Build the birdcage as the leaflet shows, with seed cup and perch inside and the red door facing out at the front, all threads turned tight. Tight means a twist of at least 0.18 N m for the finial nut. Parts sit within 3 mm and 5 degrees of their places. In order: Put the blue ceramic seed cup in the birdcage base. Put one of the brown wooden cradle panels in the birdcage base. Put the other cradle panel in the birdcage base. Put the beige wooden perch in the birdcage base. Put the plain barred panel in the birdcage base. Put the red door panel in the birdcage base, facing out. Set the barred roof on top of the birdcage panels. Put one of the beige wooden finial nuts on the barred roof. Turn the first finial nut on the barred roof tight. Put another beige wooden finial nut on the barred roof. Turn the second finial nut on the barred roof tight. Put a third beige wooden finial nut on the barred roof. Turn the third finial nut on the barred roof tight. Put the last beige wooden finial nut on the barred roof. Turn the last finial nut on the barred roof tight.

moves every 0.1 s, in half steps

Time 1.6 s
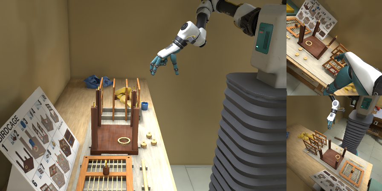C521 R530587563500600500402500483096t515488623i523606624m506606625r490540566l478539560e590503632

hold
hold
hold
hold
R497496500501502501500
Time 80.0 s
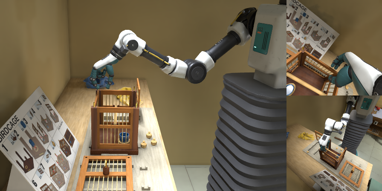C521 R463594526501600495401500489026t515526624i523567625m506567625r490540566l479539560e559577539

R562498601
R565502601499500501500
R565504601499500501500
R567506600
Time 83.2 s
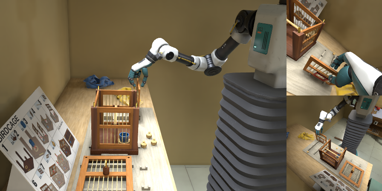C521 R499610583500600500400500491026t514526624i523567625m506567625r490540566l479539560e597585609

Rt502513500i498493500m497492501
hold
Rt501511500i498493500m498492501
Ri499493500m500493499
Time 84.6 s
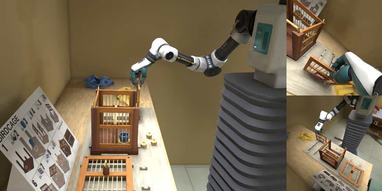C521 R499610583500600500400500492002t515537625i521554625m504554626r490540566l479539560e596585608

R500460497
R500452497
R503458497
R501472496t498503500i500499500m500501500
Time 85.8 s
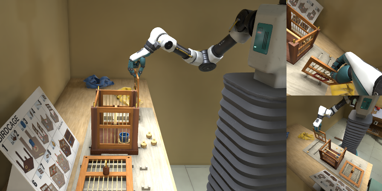C521 R495595584501600500400501493003t513538624i521556625m505556625r490540566l479539560e588579611

R446404519t499502500i500496500m499497500
R446400522501504501500t499503500i500493499m498495500
R449400525t500505500m498493500
R452400528t501509498i500493498m499493498
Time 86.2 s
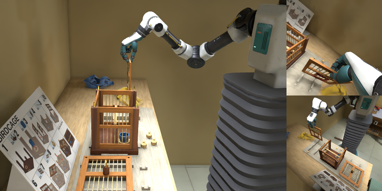C521 R484577589500600500400500495004t512535626i521553625m503554627r490540566l479539560e573573606

R453398529499502501500t502514497i499495499m501494497
R456400529t503518495i499497499m502497497
R464410526
R474430519501502501500
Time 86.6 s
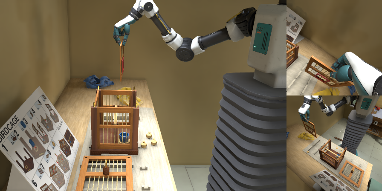C521 R475557595500600499400500496002t513538626i521556626m503555626r490540566l479539560e558563598

R487454513
hold
R503492500
hold
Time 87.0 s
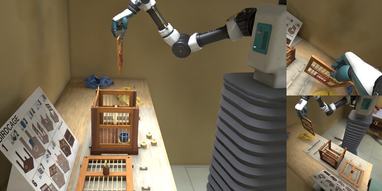C521 R473552597500600500400500497002t514538625i521556627m503556626r490540566l479539560e554559596

hold
hold
hold
hold
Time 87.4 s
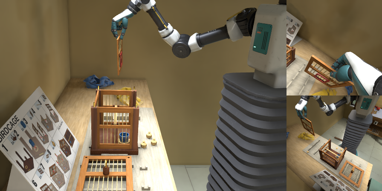C521 R473552597500600500400500497002t514538625i521556627m503556626r490540566l479539560e554559596

R504494499
hold
hold
hold
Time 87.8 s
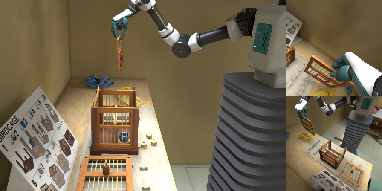C521 R473552597500600500400500497002t514538625i521556627m503556626r490540566l479539560e554559596

B500502500
B501509500
B501519500
B502529500
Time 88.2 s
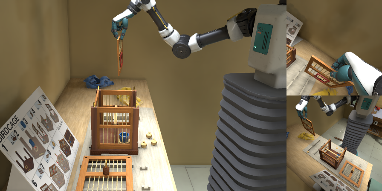C521 R473553595500600499400500497002t514538625i521556627m503556626r490540566l479539560e555559592

B503539500
B504547500
B504555500
B504561500
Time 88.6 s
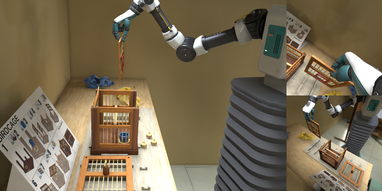C521 R477552575500600500400500497002t514539625i521556627m503556626r490540566l479539560e558559573

B505566500
B505569500
B505570499
B505571499
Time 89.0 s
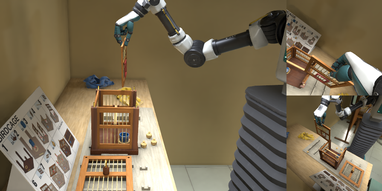C521 R482552547500600500400500497002t514538625i521556627m503556626r490540566l479539560e564559546

B506570500
B505567500
B505563500
B504557500
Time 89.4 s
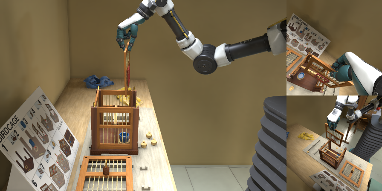C521 R487552519500600500400500497002t514539625i521556627m503556626r490540566l479539560e569559518

B504551500
B503542500
B502533500
B501524500
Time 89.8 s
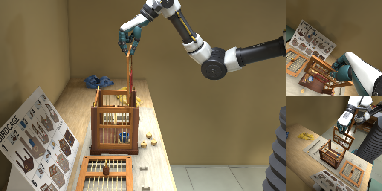C521 R491552501500600500400500497002t514539625i521556627m503556626r490540566l479539560e572559501

B501513500
hold
hold
hold
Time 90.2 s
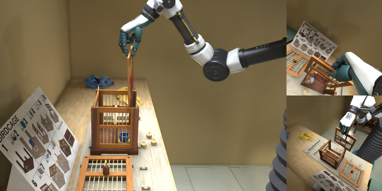C521 R491552498500600500400500497002t514539625i521556627m503556626r490540566l479539560e573559497

hold
hold
hold
hold
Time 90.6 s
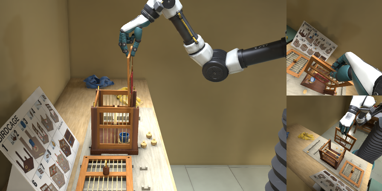C521 R492552498500600500400500497002t514539625i521556627m503556626r490540566l479539560e573559497

hold
hold
R507484518499498501500
R514472537497496503500
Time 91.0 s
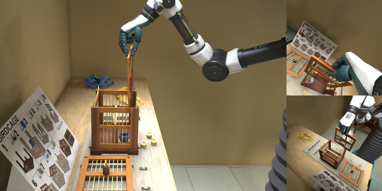C521 R492552499500600499400499497002t514539625i521556627m503556626r490540566l479539560e573558498

R522470557496494504500
R529480564496490504500
R529496561496488504500
R523510550494488506500
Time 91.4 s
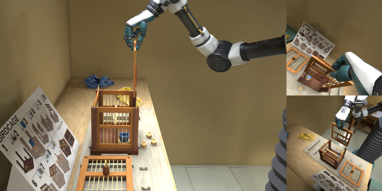C521 R496548512497600497401497490002t514539625i521556627m503556626r490540566l479539560e582552514

R515522527
R508526511
R504516499
hold
